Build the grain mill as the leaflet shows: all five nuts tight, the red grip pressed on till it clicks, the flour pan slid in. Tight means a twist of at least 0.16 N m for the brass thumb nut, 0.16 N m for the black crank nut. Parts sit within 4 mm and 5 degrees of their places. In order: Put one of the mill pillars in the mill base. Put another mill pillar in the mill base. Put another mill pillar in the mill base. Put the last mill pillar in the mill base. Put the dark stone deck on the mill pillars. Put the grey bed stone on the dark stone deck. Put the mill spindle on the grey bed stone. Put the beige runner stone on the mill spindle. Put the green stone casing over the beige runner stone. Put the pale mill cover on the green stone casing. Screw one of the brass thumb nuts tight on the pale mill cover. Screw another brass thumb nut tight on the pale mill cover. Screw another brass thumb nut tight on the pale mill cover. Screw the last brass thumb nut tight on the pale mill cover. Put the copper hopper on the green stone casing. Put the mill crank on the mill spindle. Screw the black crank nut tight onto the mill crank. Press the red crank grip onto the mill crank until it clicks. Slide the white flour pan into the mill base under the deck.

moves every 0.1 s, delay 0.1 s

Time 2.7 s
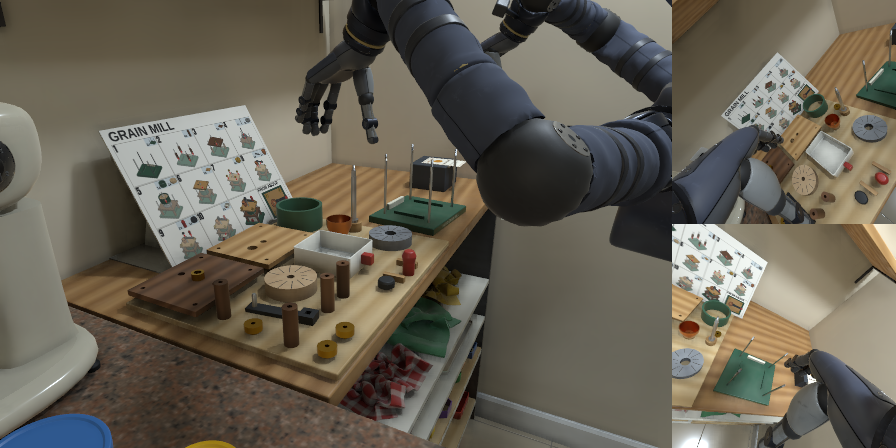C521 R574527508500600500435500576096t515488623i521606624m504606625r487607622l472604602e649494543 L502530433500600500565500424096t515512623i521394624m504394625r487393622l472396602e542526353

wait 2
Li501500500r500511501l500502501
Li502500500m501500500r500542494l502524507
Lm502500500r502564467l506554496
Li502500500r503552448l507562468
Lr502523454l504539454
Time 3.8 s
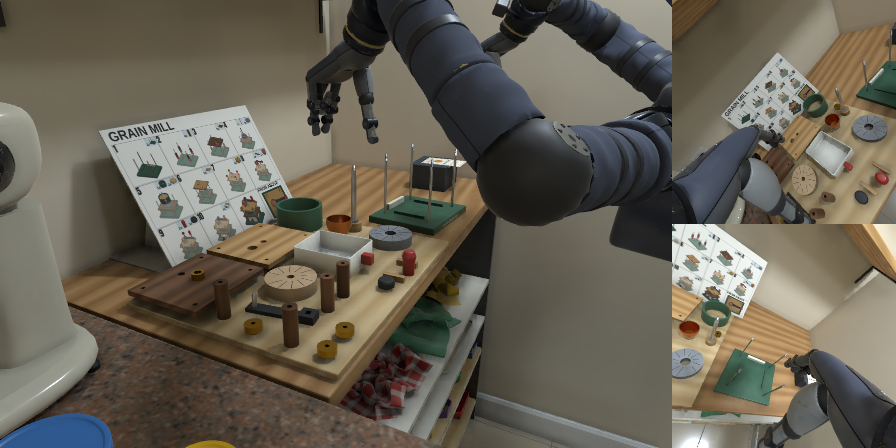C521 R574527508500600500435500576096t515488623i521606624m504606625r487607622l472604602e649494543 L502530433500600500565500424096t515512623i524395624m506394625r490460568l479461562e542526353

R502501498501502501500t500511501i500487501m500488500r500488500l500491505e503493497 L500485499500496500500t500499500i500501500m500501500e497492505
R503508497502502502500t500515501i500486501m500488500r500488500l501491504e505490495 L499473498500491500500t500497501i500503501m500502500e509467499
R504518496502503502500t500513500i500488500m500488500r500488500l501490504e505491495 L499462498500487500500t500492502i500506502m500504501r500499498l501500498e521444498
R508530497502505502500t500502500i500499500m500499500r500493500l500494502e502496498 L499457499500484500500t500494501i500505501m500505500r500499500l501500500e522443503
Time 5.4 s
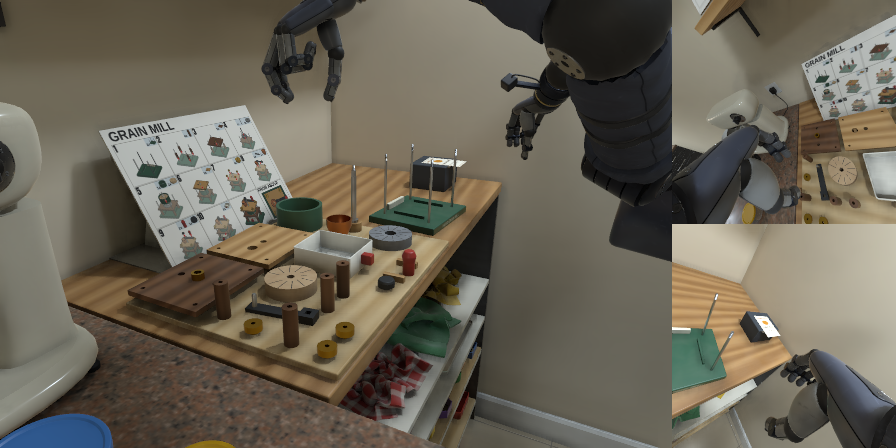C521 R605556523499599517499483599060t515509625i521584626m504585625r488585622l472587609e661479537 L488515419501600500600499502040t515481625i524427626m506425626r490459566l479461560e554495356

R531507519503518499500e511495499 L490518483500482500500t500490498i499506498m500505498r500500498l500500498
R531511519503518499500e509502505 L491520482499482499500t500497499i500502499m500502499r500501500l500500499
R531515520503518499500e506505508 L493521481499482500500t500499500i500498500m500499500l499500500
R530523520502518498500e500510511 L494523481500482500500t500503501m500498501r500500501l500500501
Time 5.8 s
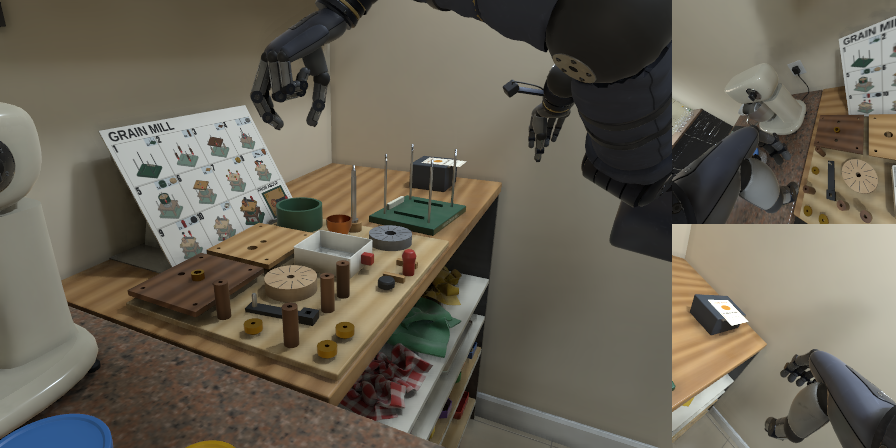C521 R619560531505598520526479594060t515509625i521584626m504585625r488585622l472587609e666477536 L484523411500600500595499530030t515475624i523431624m506430624r490460565l479461559e554495355

R528533518502517499500e493515514 L495526480500482500500i500498501
R521543513502512499500e483521514 L496531480499481500500
R512550507501506499500e474530516 L497534482499481500500
R503553501501501499500e468538516 L498536485500482500500
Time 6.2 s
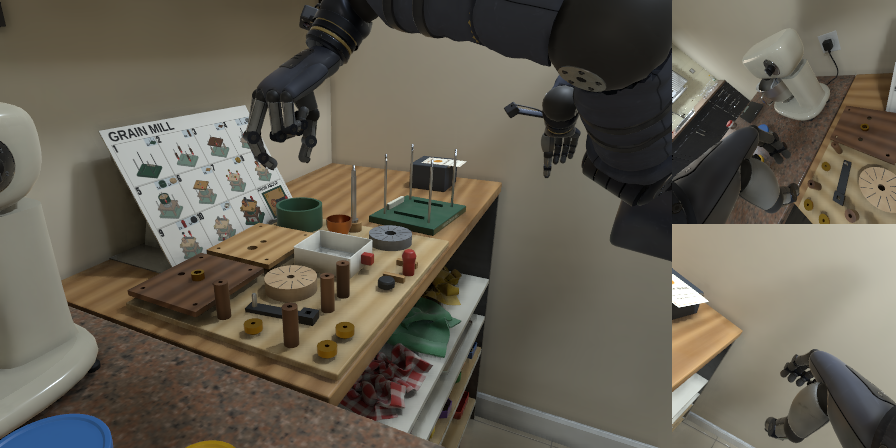C521 R631573539511597521547476585060t515509625i521584626m504585625r488585622l472587609e664483542 L482534403500600500584500555036t515478624i524428626m506428625r490460566l479461560e554497354

R495554496500496500500e463540511 L498538488500482500500
R490552493500493500500e466546511 L499540492500482500500
R487551490499491500500e472556513 L500540495500483500500
R489552488498491501500e480563514 L500534497499486500500
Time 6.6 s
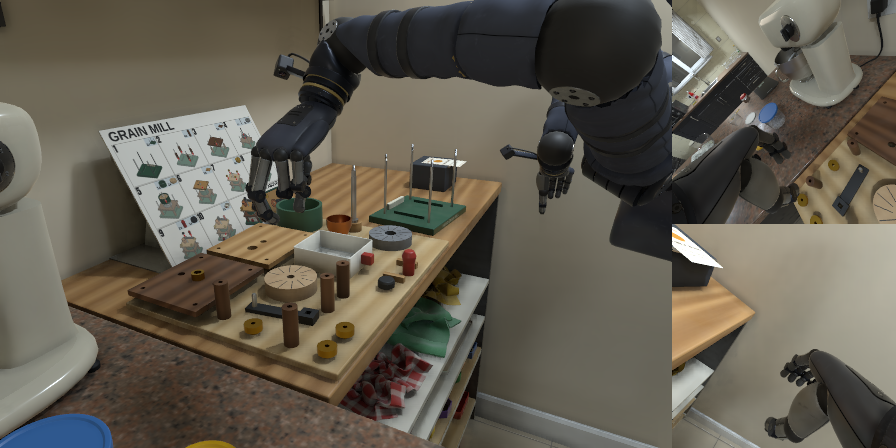C521 R630597538511597522544475587060t515509625i521584626m504585625r488585622l472587609e649501548 L481551397500600501565500576036t515478625i523428626m506428625r490460566l479461560e551500354

R493552488498494502500e484558510 L500523499499490500500
R498552487497497502500e491560507 L500513500500495500500
R503551486496499502500e497557505
R509551487496502502500e505556505
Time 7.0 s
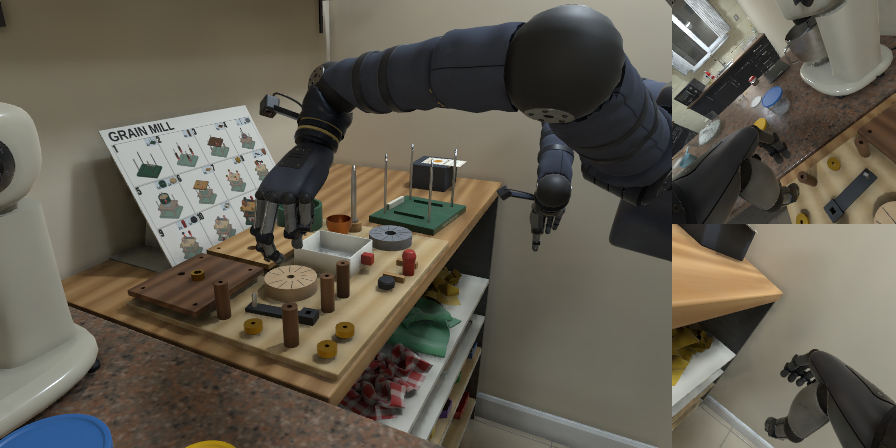C521 R626620532508598519536479591060t515509625i521584626m504585625r488585622l472587609e642528552 L481562396500600500553500585036t515478625i523428626m506428625r490460566l479461560e546504356

R513551487496505503500e510555503 L501499500500500500500
R516550487495507503500e510547500
R518549488495508503500e510540498
R520548488495509503500
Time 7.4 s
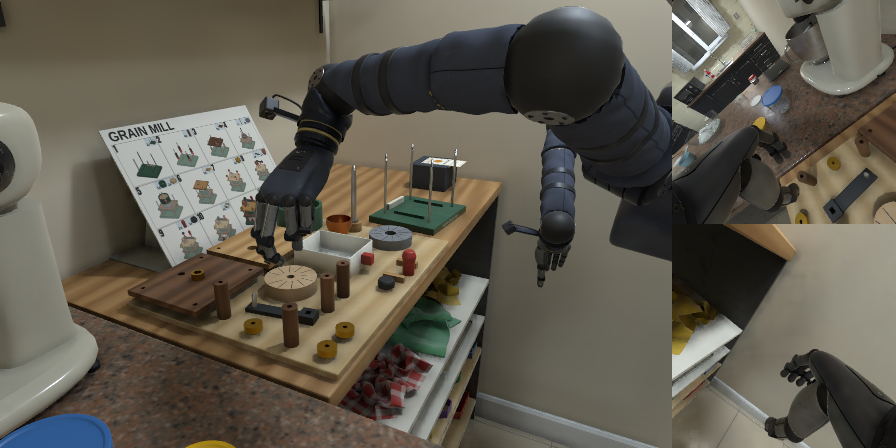C521 R630639527506599514541485590060t515509625i521584626m504585625r488585622l472587609e644551553 L481562396500600500553500585036t515478625i523428626m506428625r490460566l479461560e546504356

R522547487494511503500
R524547487494512503500e528541498
R525547488495512504500e540546497
R527546488495512505500e541542494
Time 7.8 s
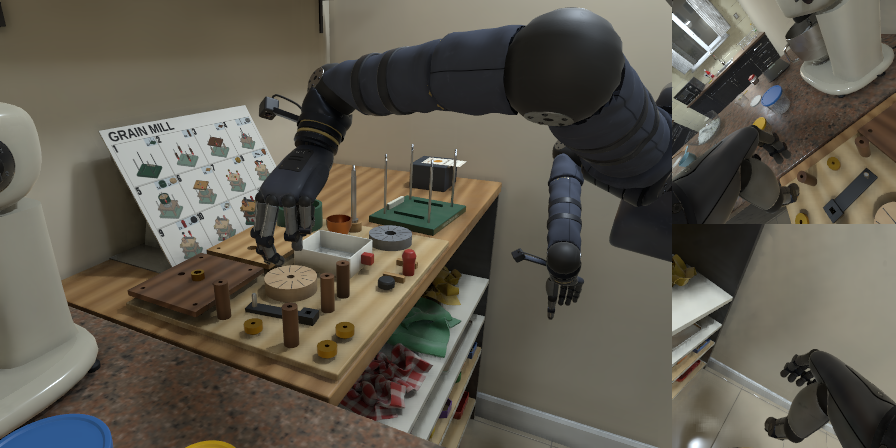C521 R640663521503600504556495582060t515509625i521584626m504585625r488585622l472587609e652568551 L481562396500600500553500585036t515478625i523428626m506428625r490460566l479461560e546504356

R528545488495513505500e541537492
R529544487495514505500e539533490
R530544487495515505500e533526489
R530543488495515506500
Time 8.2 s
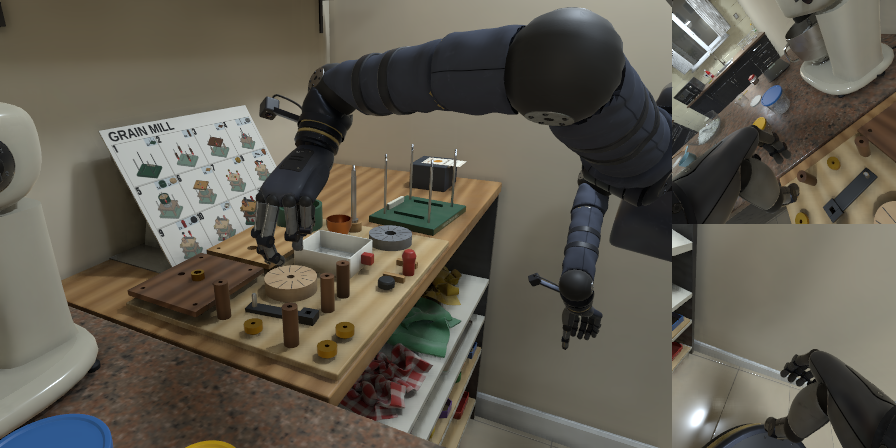C521 R652683515496600496572505570060t515509625i521584626m504585625r488585622l472587609e670585548 L481562396500600500553500585036t515478625i523428626m506428625r490460566l479461560e546504356

R531543488496515506500
R532543487496515506500
R532542488496516506500
R532542488497516506500
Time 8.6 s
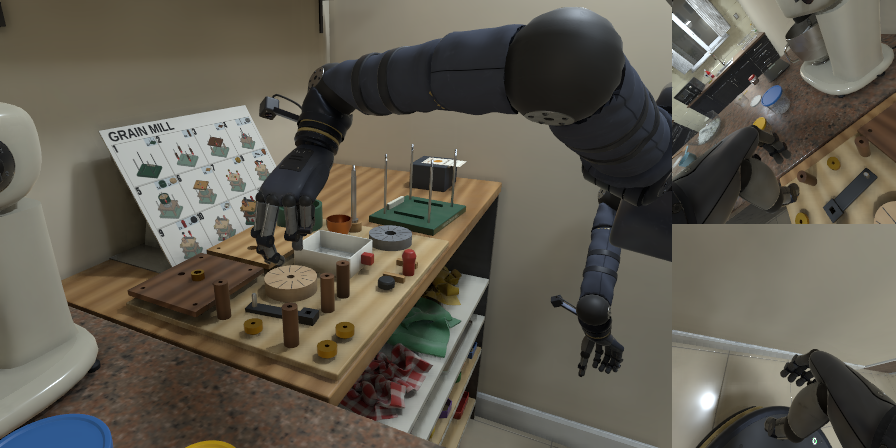C521 R663700510488599492583515553060t515509625i521584626m504585625r488585622l472587609e681595542 L481562396500600500553500585036t515478625i523428626m506428625r490460566l479461560e546504356

R534542487497516507500
R534541487497517507500
R534541488498517507500
R533539488499516507500
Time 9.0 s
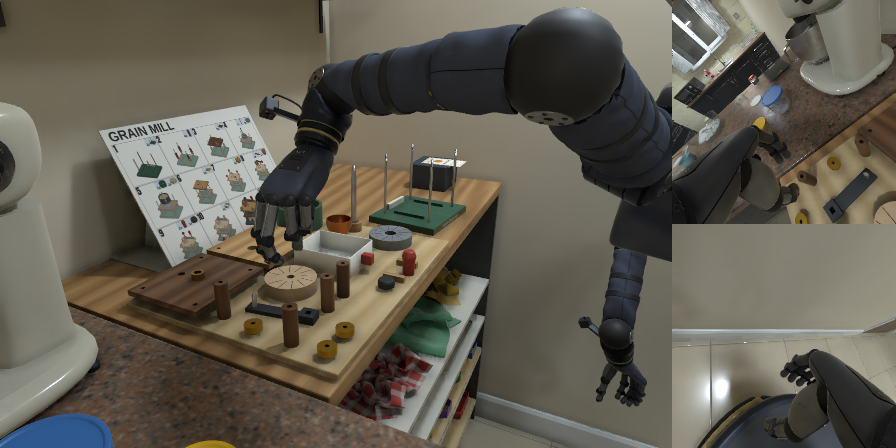C521 R679721504474596493593527527060t515509625i521584626m504585625r488585622l472587609e692603533 L481562396500600500553500585036t515478625i523428626m506428625r490460566l479461560e546504356

R532537487499516506500
R526530490499513505500
R519520493500509504500
R510511496500505502500
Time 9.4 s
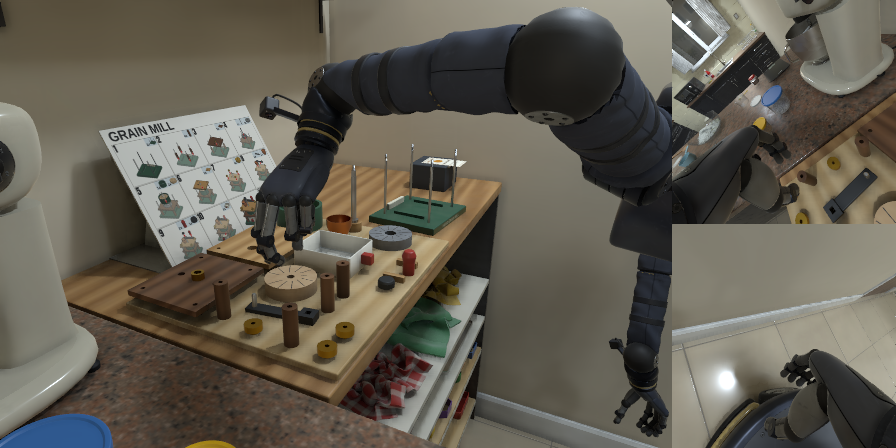C521 R692737499464593498593536505060t515509625i521584626m504585625r488585622l472587609e698610519 L481562396500600500553500585036t515478625i523428626m506428625r490460566l479461560e546504356

hold
hold
hold
hold
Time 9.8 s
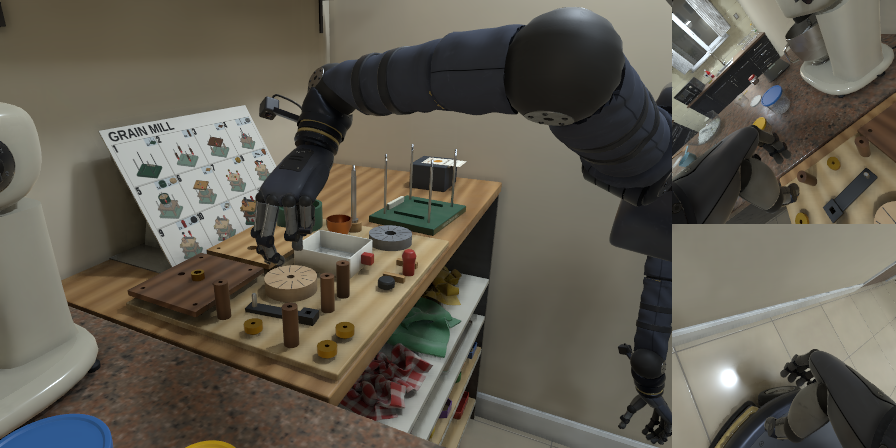C521 R694740498463593500593537501060t515509625i521584626m504585625r488585622l472587609e699611516 L481562396500600500553500585036t515478625i523428626m506428625r490460566l479461560e546504356

R499500498499502500500
R498500494498504500500
R496501490497507501500
R494501486496510501500
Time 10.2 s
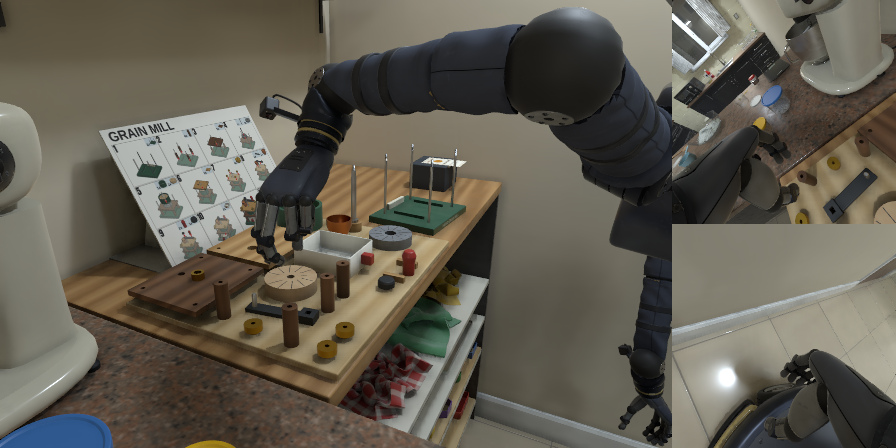C521 R694740496463593500593537496060t515509625i521584626m504585625r488585622l472587609e699611516 L481562396500600500553500585036t515478625i523428626m506428625r490460566l479461560e546504356

R491500484495512500500
R488500481494515501500e502502494
R485500479493518501500e504503492
R483499477492521502500e504503492
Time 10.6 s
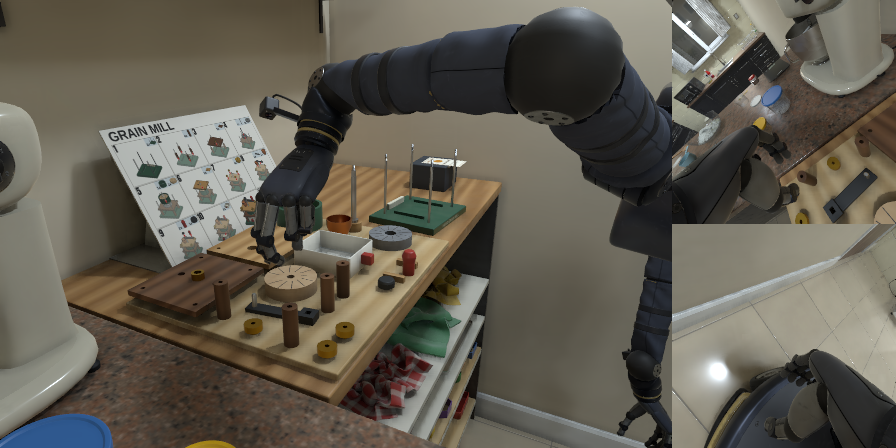C521 R689740489461592500589537474060t515509625i521584626m504585625r488585622l472587609e699612514 L481562396500600500553500585036t515478625i523428626m506428625r490460566l479461560e546504356

R478498476492523503500e503503492
R474498476491525503500e503503490
R470497478490527503500e504503489
R467495481490529504500e505503489
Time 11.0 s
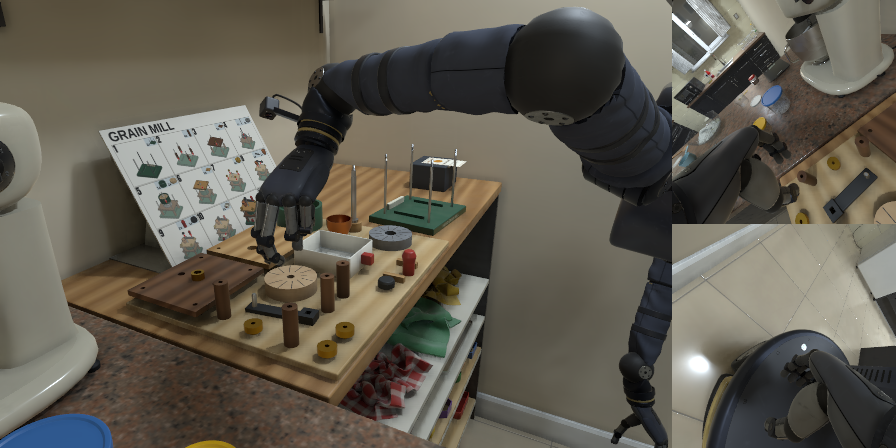C521 R679740479459591503572534440060t515509625i521584626m504585625r488585622l472587609e701613510 L481562396500600500553500585036t515478625i523428626m506428625r490460566l479461560e546504356

R464494485491532505500e505502489
R461493490492534506500e506502488
R461493497492536506500
R462493505492537505500
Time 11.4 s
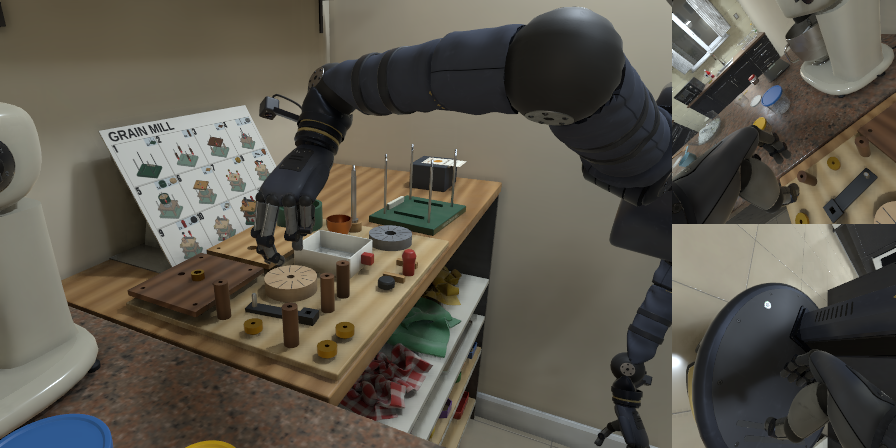C521 R665737474456589510538529412060t515509625i521584626m504585625r488585622l472587609e703615505 L481562396500600500553500585036t515478625i523428626m506428625r490460566l479461560e546504356

R465493512493539505500
R470494518494540504500
R477495523494541502500e507501485
R484497528495543501500e507501486
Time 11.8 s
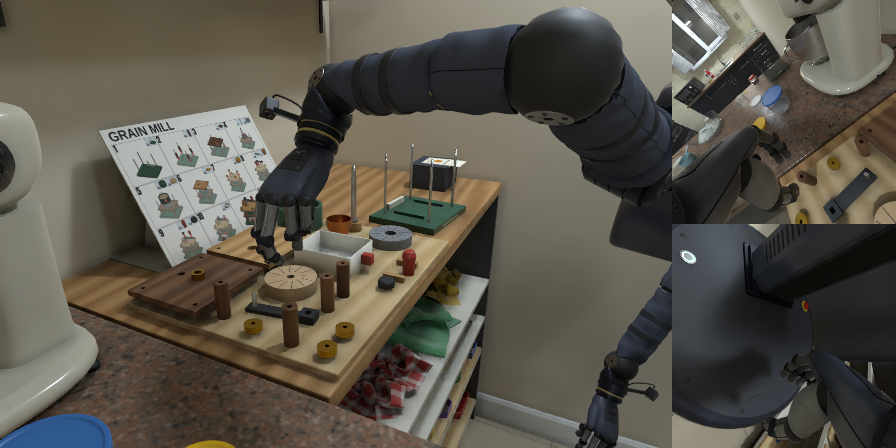C521 R648734480463589528473518405060t515509625i521584626m504585625r488585622l472587609e705616498 L481562396500600500553500585036t515478625i523428626m506428625r490460566l479461560e546504356

R492499531495543500500e507501484
R502501531494542498500e508500483
R511502530494542497500e508500482
R519504527494542496500e507499481
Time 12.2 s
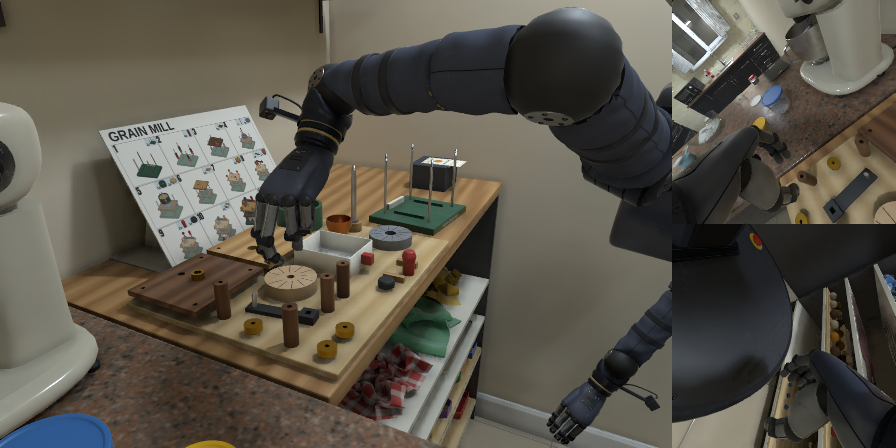C521 R647734494487592536421512440060t515509625i521584626m504585625r488585622l472587609e708616492 L481562396500600500553500585036t515478625i523428626m506428625r490460566l479461560e546504356

R526506523493540495500
R532506519492538494500
R536506514492537494500
R536506509492535495500
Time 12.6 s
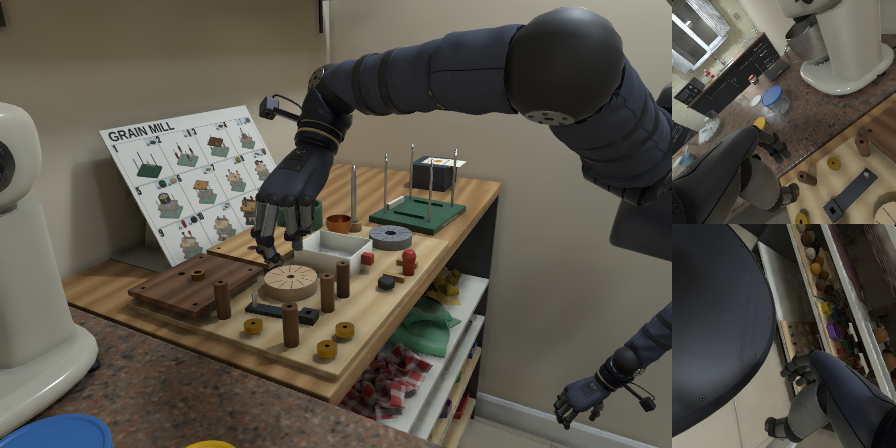C521 R661737503514596525402516493060t515509625i521584626m504585625r488585622l472587609e711616486 L481562396500600500553500585036t515478625i523428626m506428625r490460566l479461560e546504356

R536506504491533495500
R536505501491530495500e506498486
R534504498492528496500e505498485
R532503495492526497500e504498486
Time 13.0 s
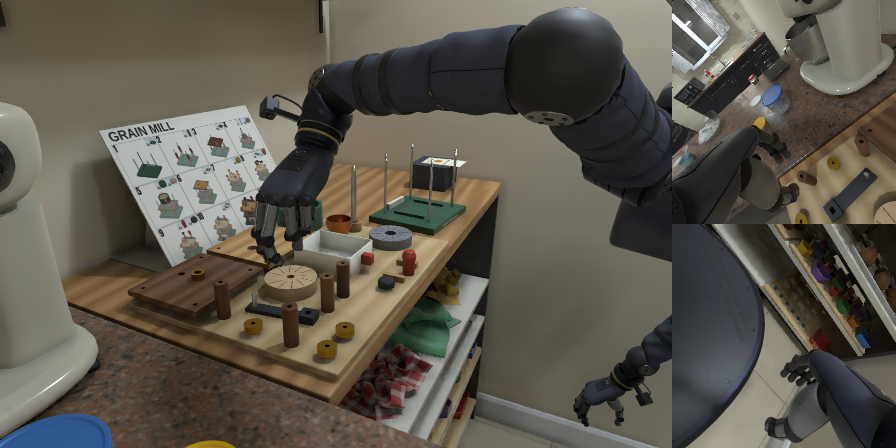C521 R676739504527596502410525536060t515509625i521584626m504585625r488585622l472587609e713615480 L481562396500600500553500585036t515478625i523428626m506428625r490460566l479461560e546504356

R529502494492523497500e503497488
R524501494493520498500
R520501495495518499500
R517500495496515499500
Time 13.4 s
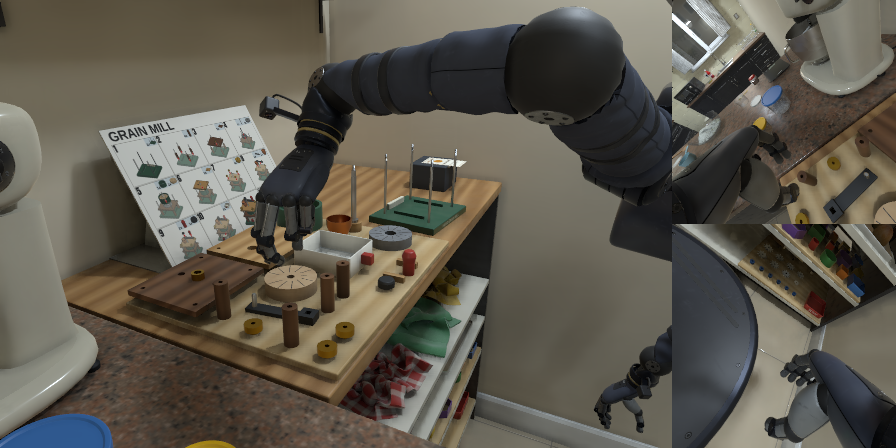C521 R688740501527594481428533561060t515509625i521584626m504585625r488585622l472587609e716614475 L481562396500600500553500585036t515478625i523428626m506428625r490460566l479461560e546504356

R513500495496512499500
R509500496497508499500e500499494
R507500497498505500500e499500495
Re500500497
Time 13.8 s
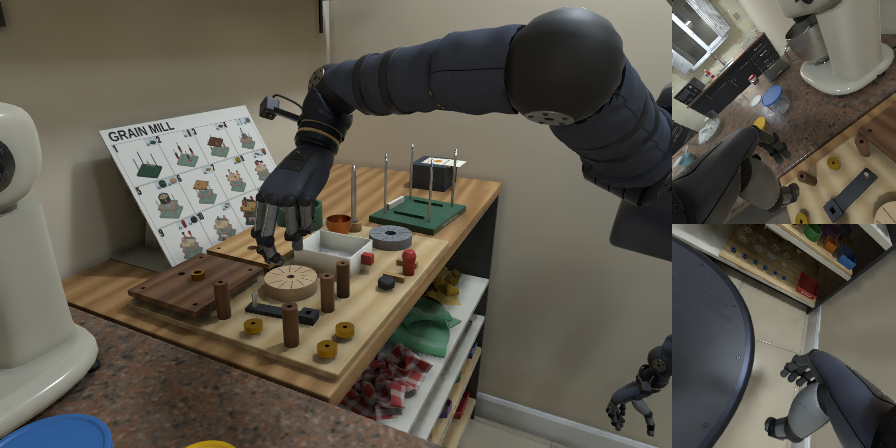C521 R694740498525593472439537570060t515509625i521584626m504585625r488585622l472587609e717613473 L481562396500600500553500585036t515478625i523428626m506428625r490460566l479461560e546504356

R501500500500501500500
hold
hold
R500499501 L500498500
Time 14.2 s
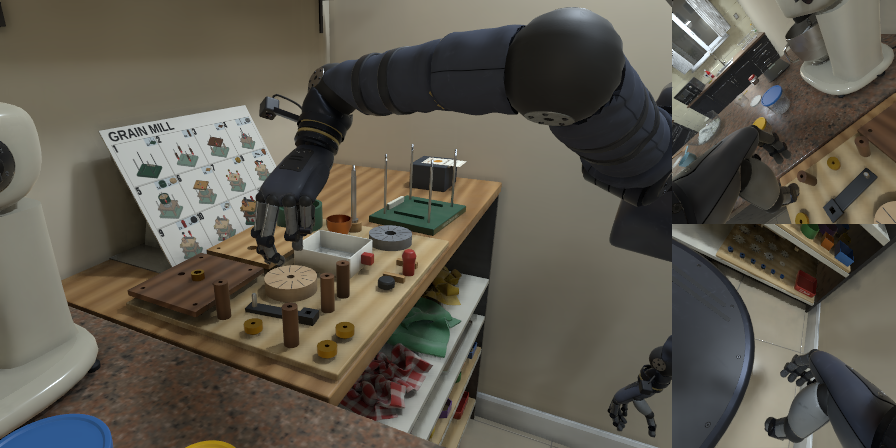C521 R694740498524593471440537571060t515509625i521584626m504585625r488585622l472587609e716613472 L481562396500600500553500585036t515478625i523428626m506428625r490460566l479461560e546504356

R500494501e500494501 L500494500e500493501
R501488500e500487502 L500488500e500486501
R501482500e500481501 L500482500e500481500
R500477500e502478497 L501477500e500479500
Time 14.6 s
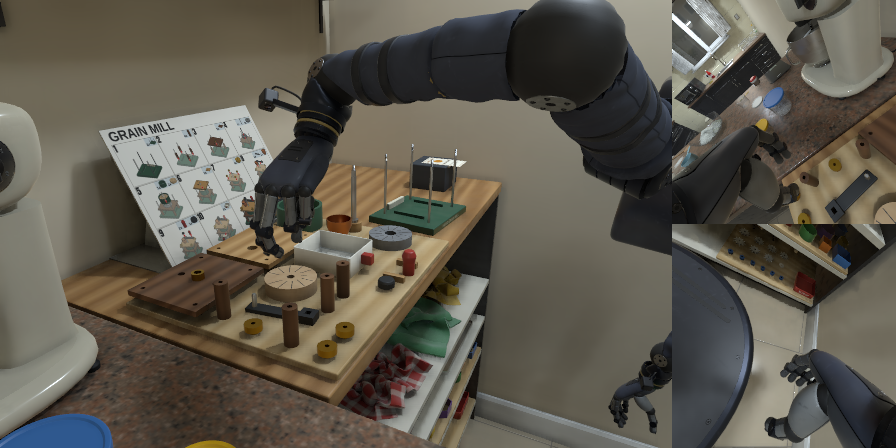C521 R694737498524593471440537571060t515509625i521584626m504585625r488585622l472587609e717610472 L481559396500600500553500585036t515478625i523428626m506428625r490460566l479461560e547501357

R499473499e504476493 L500473500e501477500
R500476500e502478496 L500476500e500478500
R501479500e500479500 L500479500e500480500
R499480500e499480502 L500480500e500480500
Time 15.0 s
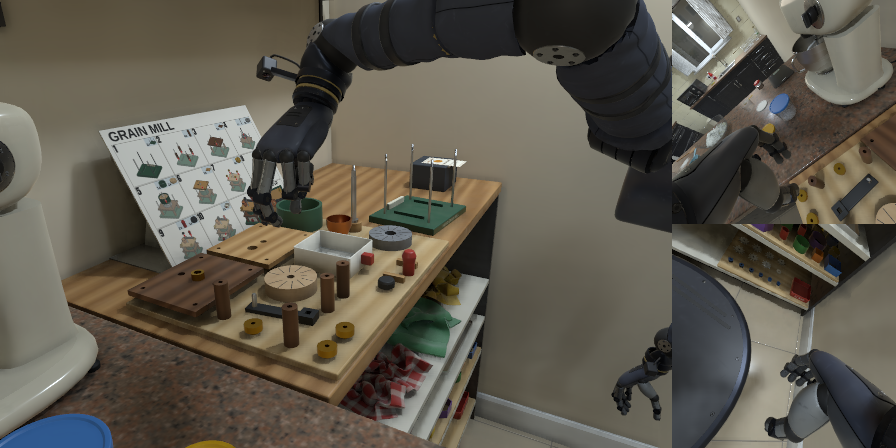C521 R694727498524593471440537571060t515509625i521584626m504585625r488585622l472587609e718600470 L481549396500600500553500585036t515478625i523428626m506428625r490460566l479461560e547492357

R499478500e500479500 L500478500e500479500
R500479501e500479500 L500479500e500478500
R501480500e500480501 L501480500e500479501
R500480500e500480500 L501480500e500480500
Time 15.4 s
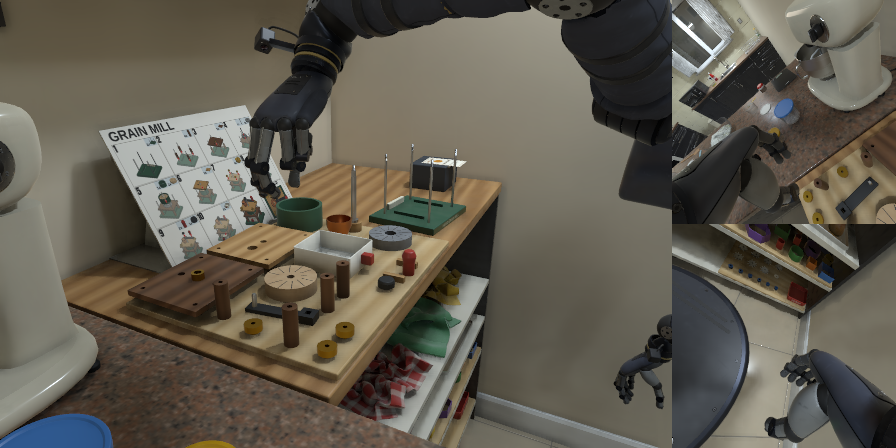C521 R694716498524593471440537571060t515509625i521584626m504585625r488585622l472587609e718591470 L481539396500600500553500585036t515478625i523428626m506428625r490460566l479461560e547482357

R500480500e500480500 L500479501e500480500
R500480500e500480500 L500480500e499480500
R500480500e499480501 L500481500e499480500
R500483500e497481505 L500484500e499480500
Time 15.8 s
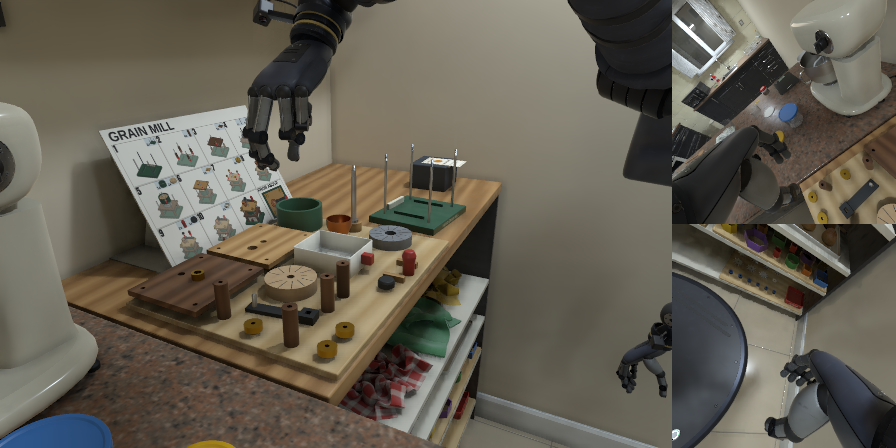C521 R694707498524593472440537571060t515509625i521584626m504585625r488585622l472587609e718582470 L481530396500600500553500585036t515478625i523428626m506428625r490460566l479461560e547474357

R500490500e495486508 L500489500e499484500
Re497494505
R500499500
hold
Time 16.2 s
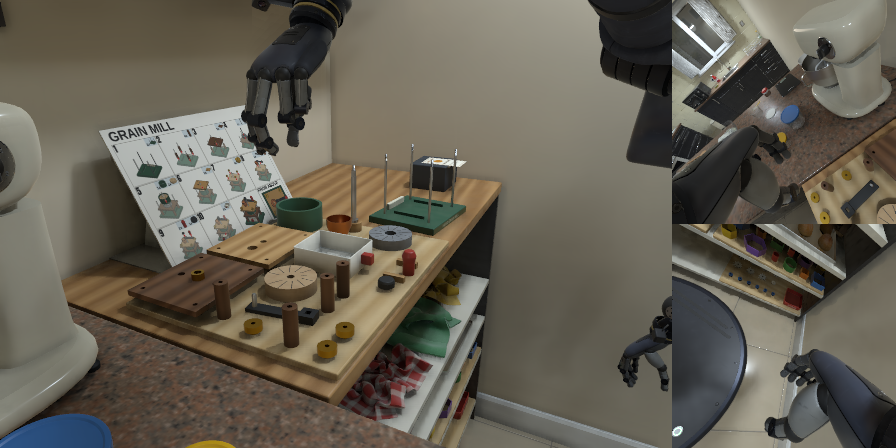C521 R694704498524593471440537571060t515509625i521584626m504585625r488585622l472587609e716577473 L481526396500600500553500585036t515478625i523428626m506428625r490460566l479461560e547467356

hold
hold
L501490500500502500500
L502481501500505500500
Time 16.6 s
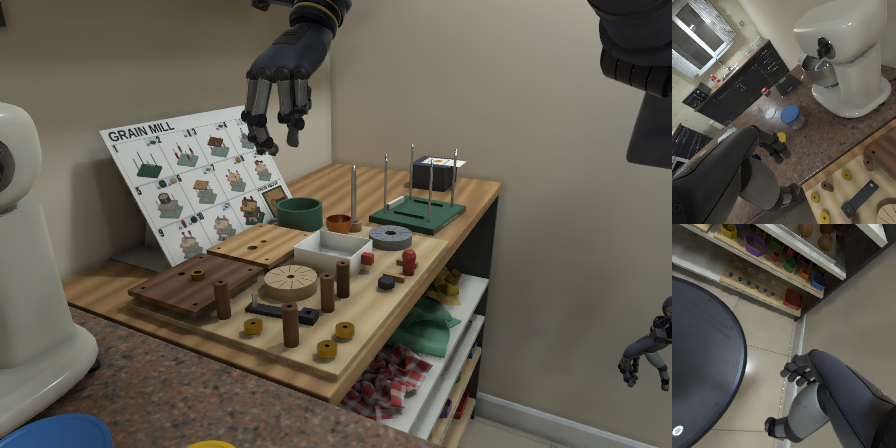C521 R694704498524593472440537571060t515509625i521584626m504585625r488585622l472587609e717577472 L481526396500600500553500585036t515478625i523428626m506428625r490460566l479461560e547467357

L507479501499510500500
R500500500 L512487500499515501500
L516511498499518501500
L516535497499518501500
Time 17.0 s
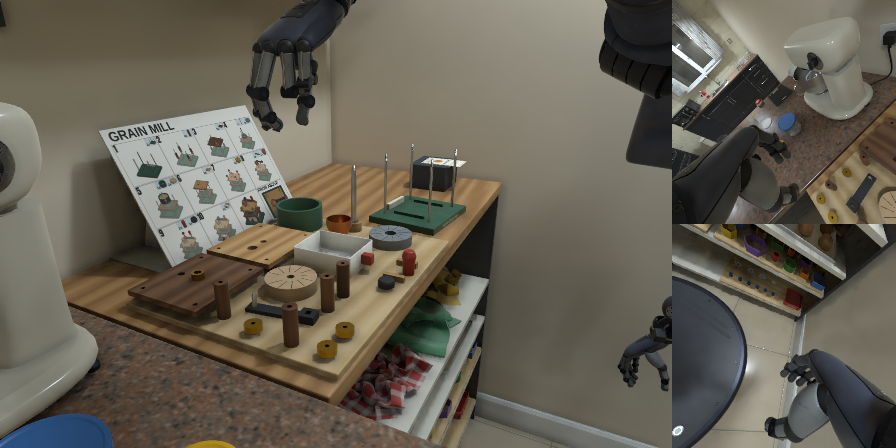C521 R694704498524593471440537571060t515509625i521584626m504585625r488585622l472587609e717577472 L484519396499600499567502574036t515478625i523428626m506428625r490460566l479461560e552464354

L510547496499518501500
L501548495499518501500
L493548494499518501500
L487549494499516501500
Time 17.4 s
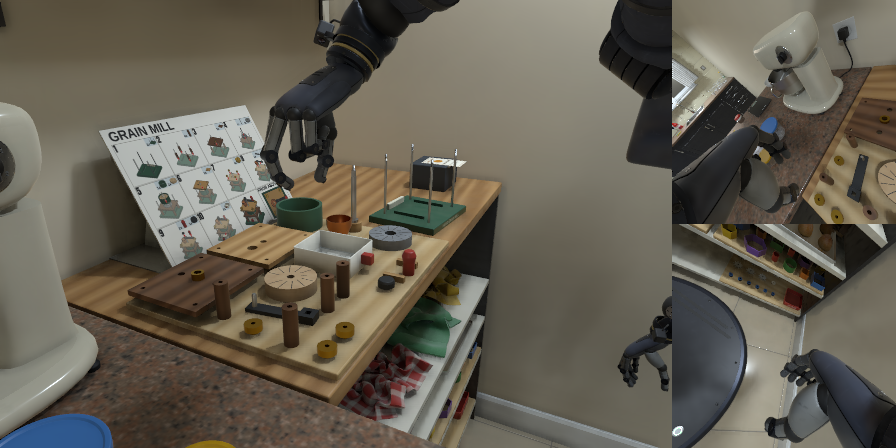C521 R694704498524593471440537571060t515509625i521584626m504585625r488585622l472587609e717577472 L487539394497600498585504553036t515478625i523428626m506428625r490460566l479461560e558466348

L487551494500512501500
L489553495500508501500
L493551498500506501500
L496547499500504501500
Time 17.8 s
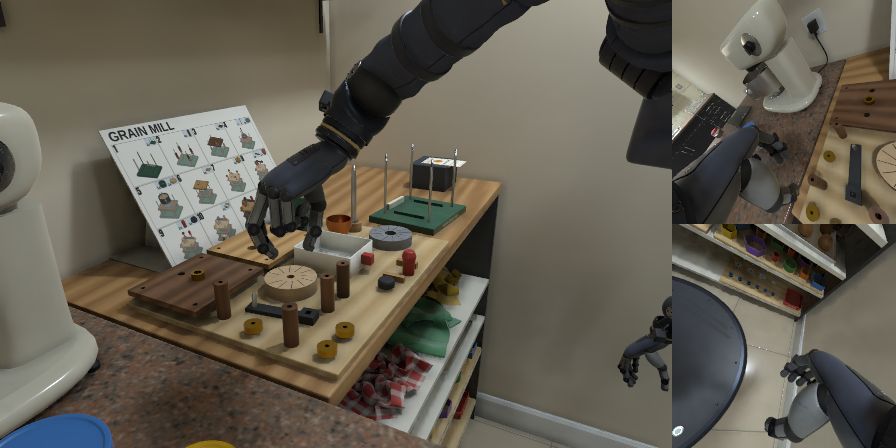C521 R694704498524593471440537571060t515509625i521584626m504585625r488585622l472587609e717577472 L483562392496600498593504538036t515478625i523428626m506428625r490460566l479461560e553472349

L499536499
L500523500500501501500
L500510500
hold
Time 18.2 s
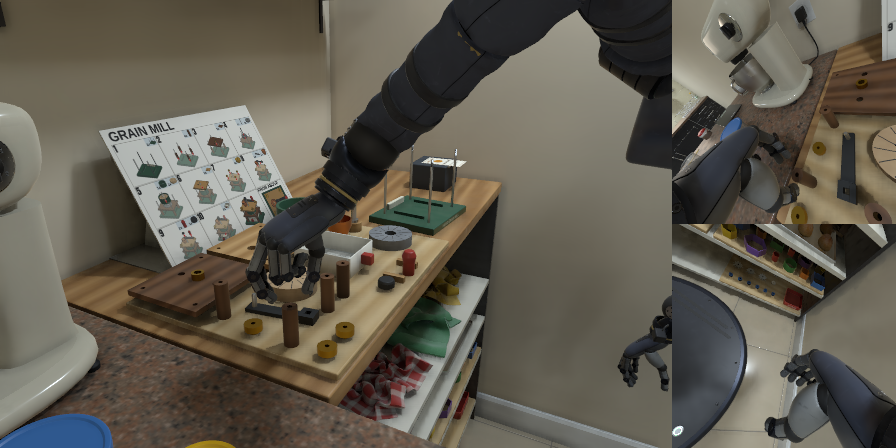C521 R694704498524593471440537571060t515509625i521584626m504585625r488585622l472587609e717577472 L482576392495600498594505534036t515478625i523428626m506428625r490460566l479461560e547479350

hold
L500500500
hold
L500503501
L501509502
L501515502
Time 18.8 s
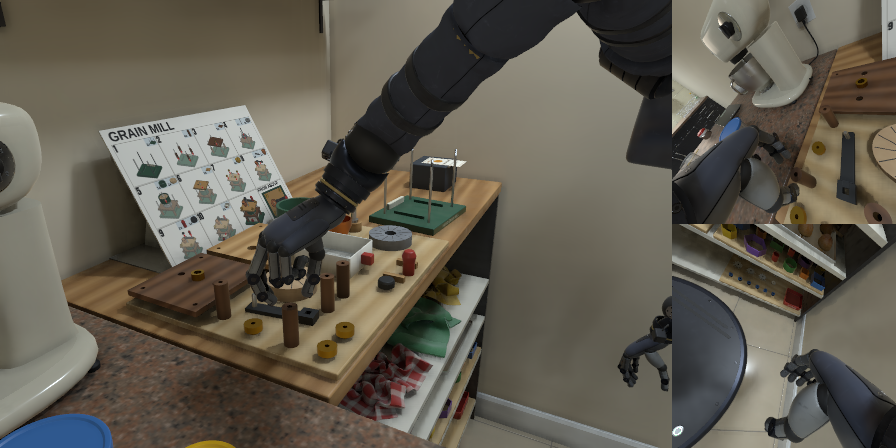C521 R694704498524593471440537571060t515509625i521584626m504585625r488585622l472587609e717577472 L482576392495600498594505535036t515478625i523428626m506428625r490460566l479461560e546480351

L500519502500499500500
L500518501
L500516500
L500510500
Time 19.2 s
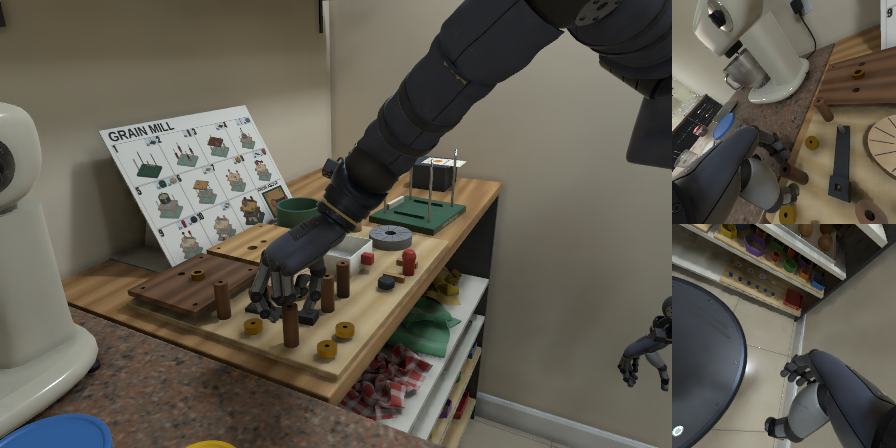C521 R694704498524593471440537571060t515509625i521584626m504585625r488585622l472587609e717577472 L482584393495600498593505535036t515478625i523428626m506428625r490460566l479461560e544485352

L501504501
hold
hold
hold
